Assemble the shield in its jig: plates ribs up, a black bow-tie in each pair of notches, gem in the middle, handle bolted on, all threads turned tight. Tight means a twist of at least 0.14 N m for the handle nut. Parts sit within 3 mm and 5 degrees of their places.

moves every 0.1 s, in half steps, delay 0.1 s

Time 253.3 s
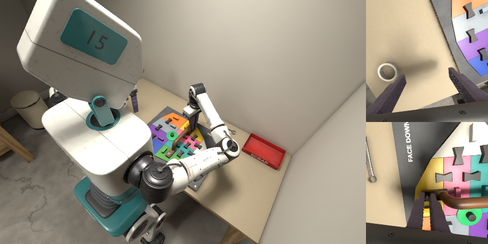C550 R529710414500600500424500436012e555658344 L443690432500600500563500422100e370628449

R500500500500500500500
R500500500500500500510
R500500500500500500509
hold
hold
R500500500500492500500
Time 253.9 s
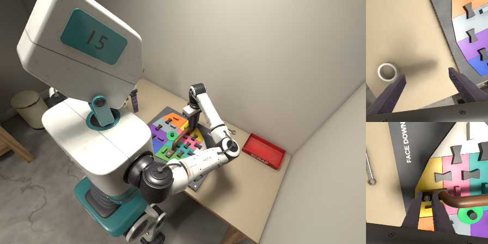C550 R529710414500600500423500437022e555658344 L443690432500600500563500422100e370628449

R500500500500452500500
R500500500500408500500
R500500500500388500500
R500500500500384500500
R500500500500384500500
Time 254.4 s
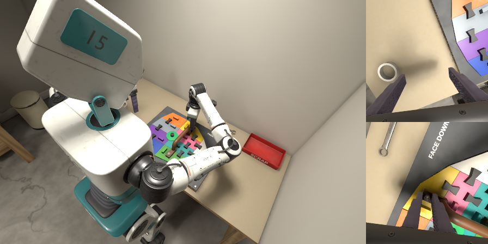C550 R529710414500600500479500402021e556655344 L443690432500600500563500422100e370628449

R501500498500384500500
R500500500500384500500
R500500500500382500500
R500500500500382500500
R502500501502384501500
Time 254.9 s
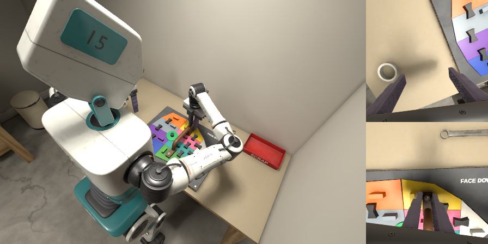C550 R529710413500600500578500437021e557652344 L443690432500600500563500422100e370628449

R500500500502384501500
R500500500500384500500
R500498500500384500500
R500500500500384500500
R500500500500384500500
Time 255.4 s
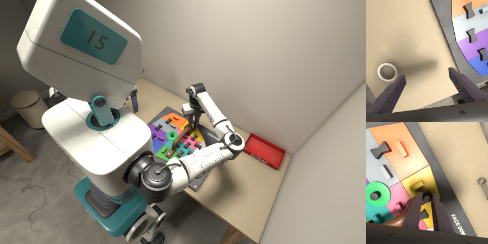C550 R529710413500600500592500539021e557649344 L443690432500600500563500422100e370628449

R500500500500384500500
R500500500500384500500
R500500500500382500500
R500500500500382500500
R500500500500384500500
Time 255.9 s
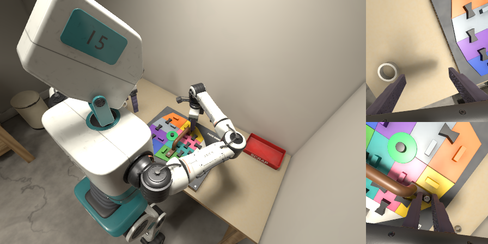C550 R529710414500600500507500600021e558646344 L443690432500600500563500422100e370628449

R500500500500384500500
R500500500500384500500
R500500500500384500500
R500500500500392500479
R500500500500432500500
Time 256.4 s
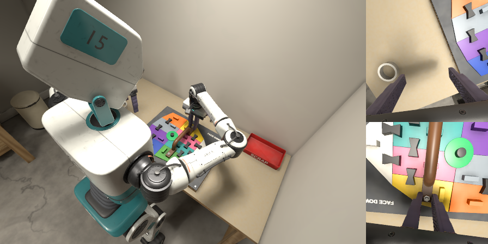C550 R529710414500600501415500553021e558645344 L443690432500600500563500422100e370628449

R500500500500476500500
hold
hold
hold
R500500500500508500500
R500500500498548499500
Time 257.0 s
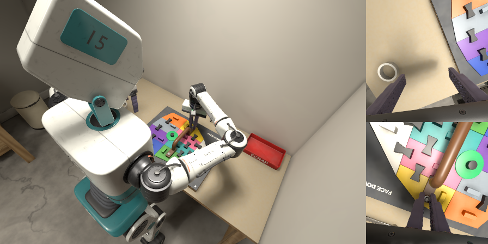C550 R529710414500600500407500536012e558644344 L443690432500600500563500422100e370628449

R500500500498592499500
R500500500500612500500
R500500500500616500500
R500500500500616500500
R500500500500616500500
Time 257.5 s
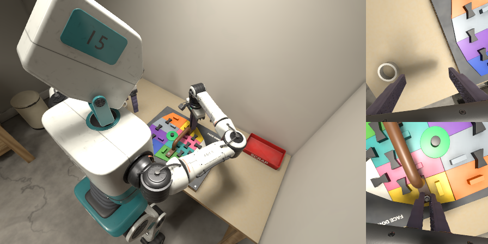C550 R529710413500600500469500595012e558645344 L443690432500600500563500422100e370628449

R500500500500616500500
R500500500500616500500e497514500
R500500500500618500500
R500500500500618500500
R500500500500616500500
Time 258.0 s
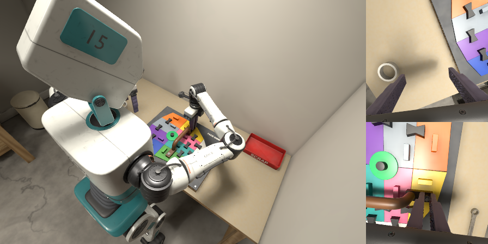C550 R529710414500600500570500571012e557648344 L443690432500600500563500422100e370628449

R500500500500616500500
R500500500500616500500
R500500500500616500500
R500500500500616500500
R500500500500616500500
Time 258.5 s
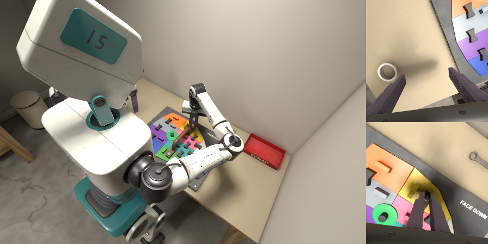C550 R529710413500600500596500471012e557651344 L443690432500600500563500422100e370628449

R500500500500618500500
R500500500500618500500
R500500500500616500500
R500500500500616500500
R500500500500616500500
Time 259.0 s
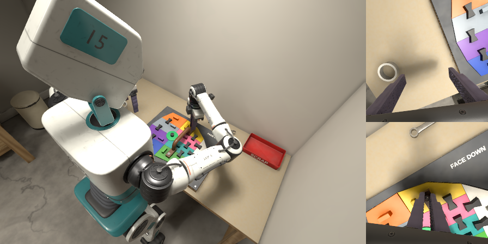C550 R529710413500600500518500402012e556654344 L443690432500600500563500422100e370628449

R500500500500616500500
R500500500500618500500
R500500500500610500500
R500500500500568500500
R500500500500524500500
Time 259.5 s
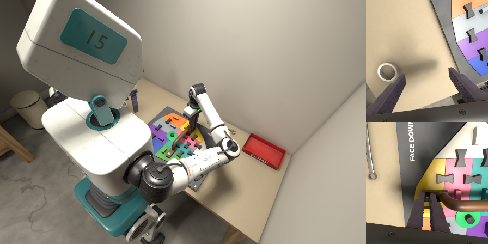C550 R529710413500600500425500434012e555657344 L443690432500600500563500422100e370628449

hold
hold
R500500500500500500510
R500500500500500500509
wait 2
R500500500500492500500
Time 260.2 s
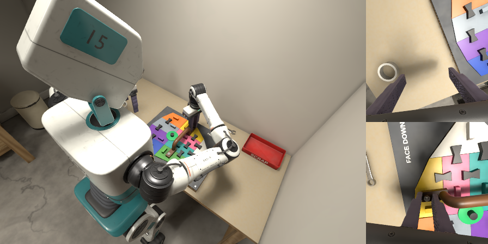C550 R529710413500600500422500437022e555658344 L443690432500600500563500422100e370628449

R500500500500452500500
R500500500500408500500
R500500500500388500500
R500500500500384500500
R500500500500384500500
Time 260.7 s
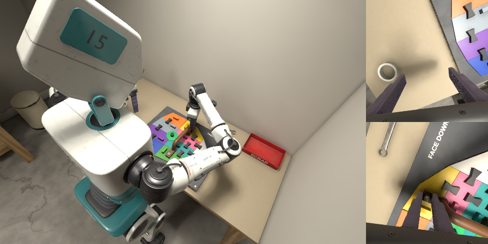C550 R529710414500600500479500402021e556656344 L443690432500600500563500422100e370628449

R500500500500384500500
R500498500502382501500
R500500500500382500500
R501500498500384500500
R500500500500384500500
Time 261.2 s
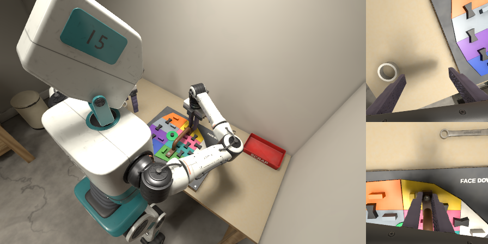C550 R529710413500600500577500436021e557652344 L443690432500600500563500422100e370628449

R500500500500384500500
R500500500500384500500
R499500502500384500500
R500500500500384500500
R500500500499384502500
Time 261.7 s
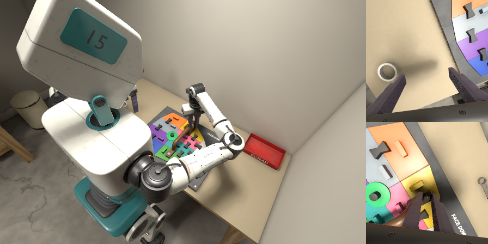C550 R529710413501600500592500539021e557649344 L443690432500600500563500422100e370628449

R500500500499384502500
R500500500500382500500
R500500500502382501500
R500500500500384500500
R500500500500384500500
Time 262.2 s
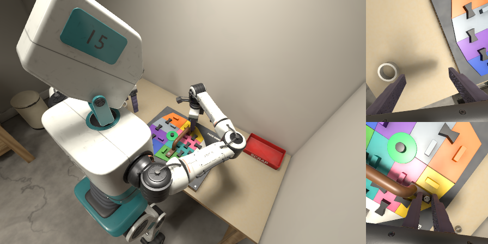C550 R529710413500600500508500600021e558646344 L443690432500600500563500422100e370628449

R500500500500384500500
R502500501500384500500
R500500500500384500500
R500500500500392500479
R500500500500432500500
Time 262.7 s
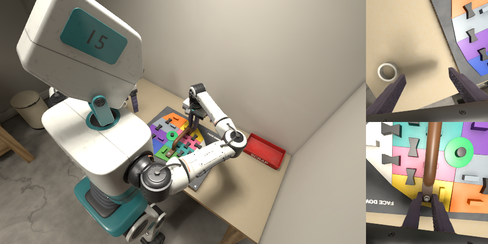C550 R529710414500600500416500554021e558644344 L443690432500600500563500422100e370628449

R500500500500476500500
R500500500500496500500
hold
hold
R500500500500508500500
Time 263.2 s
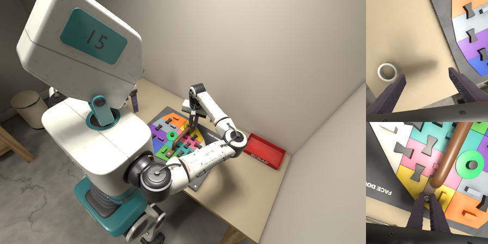C550 R529710414500600500407500536012e558644344 L443690432500600500563500422100e370628449

R500500500500548500500
R500500500500592500500
R500500500500612500500
R500500500500616500500
R500500500500616500500
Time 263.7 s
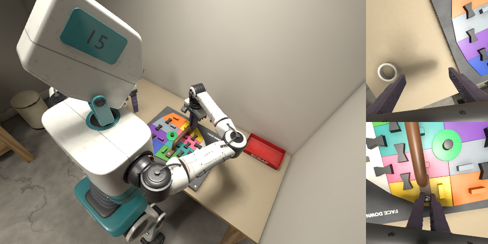C550 R529710414500600500450500586012e558645344 L443690432500600500563500422100e370628449

R500500500500616500500
R500500500500618500500
R500500500500618500500
R500500500500616500500
R500500500500616500500e497516500
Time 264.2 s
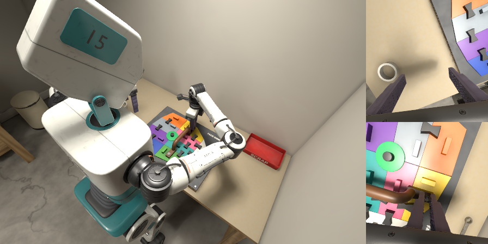C550 R529710413500600500554500584012e558647344 L443690432500600500563500422100e370628449

R500500500500616500500
R500500500500616500500
R500500500500616500500
R500500500500616500500
R500500500500616500500
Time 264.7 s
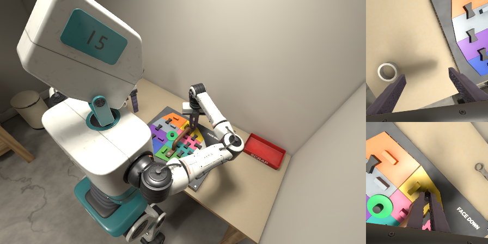C550 R529710413500600500600500492012e557650344 L443690432500600500563500422100e370628449

R500500500500618500500
R500500500500618500500
R500500500500616500500
R500500500500616500500
R500500500500616500500
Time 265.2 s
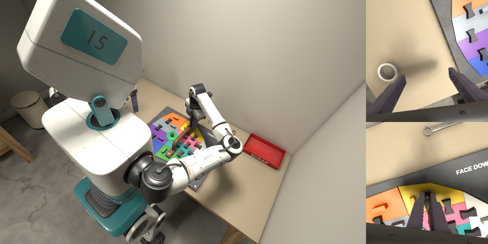C550 R529710413500600500539500408012e556653344 L443690432500600500563500422100e370628449

R500500500500616500500
R500500500500616500500
R500500500500616500500
R500500500500610500500
R500500500500568500500
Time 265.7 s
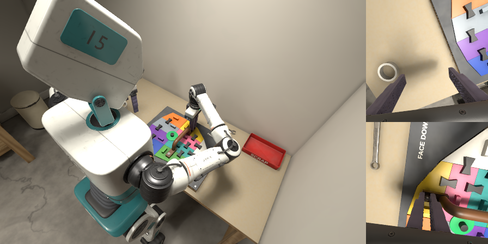C550 R529710413500600500437500423012e555657344 L443690432500600500563500422100e370628449

R500500500500524500500
hold
hold
R500500500500500500510
R500500500500500500509
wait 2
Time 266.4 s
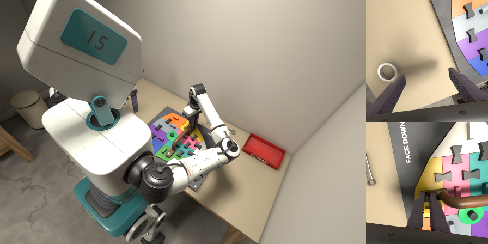C550 R529710413500600500422500437012e555658344 L443690432500600500563500422100e370628449

hold
hold
R500500500500492500500
R500500500500452500500
R500500500500408500500
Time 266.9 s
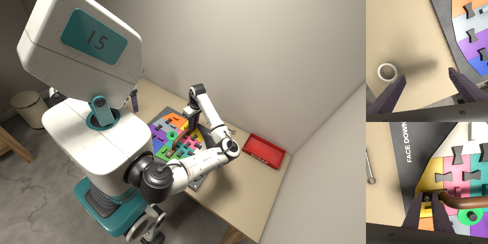C550 R529710413500600500427500432021e555658344 L443690432500600500563500422100e370628449

R500500500500388500500
R500500500500384500500
R500500500500384500500
R500500500500384500500
R500498500500384500500
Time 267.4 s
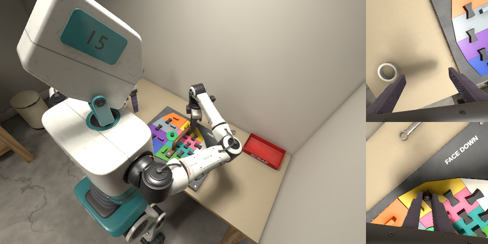C550 R529710413500600500522500402021e556654344 L443690432500600500563500422100e370628449

R502500501500384500500
R500500500502384501500
R500500500502384501500
R500500500500382500500
R500500500500382500500
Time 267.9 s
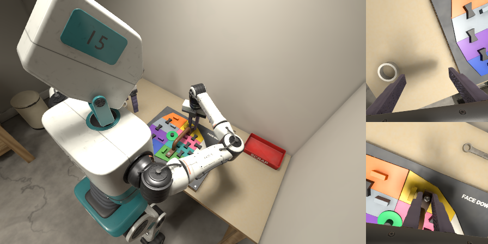C550 R529710413500600500597500474021e557651344 L443690432500600500563500422100e370628449

R500498500500384500500
R500500500500384500500
R500500500500384500500
R500500500500384500500
R500500500500384500500
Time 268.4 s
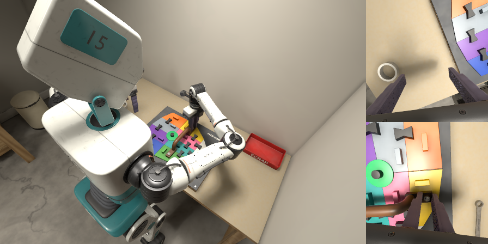C550 R529710413500600500567500574021e558648344 L443690432500600500563500422100e370628449

R500500500500384500500
R500500500500384500500
R500500500500382500500
R500500500500382500500
R500500500500384500500
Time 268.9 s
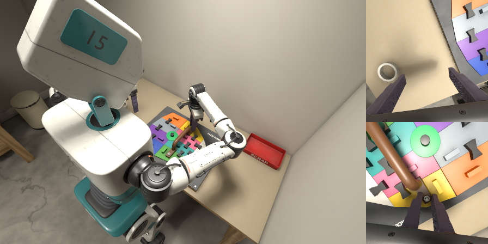C550 R529710413500600500465500594021e558646344 L443690432500600500563500422100e370628449

R500500500500384500500
R500500500500392500479
R500500500500432500500
hold
R500500500498496499500
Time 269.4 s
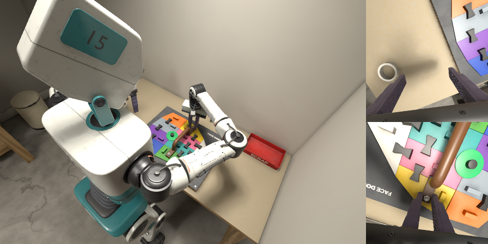C550 R529710414500600501407500536021e558644344 L443690432500600500563500422100e370628449

hold
R500500500500500500500
R500500500500508500500
R500500500500548500500
R500500500500590500500
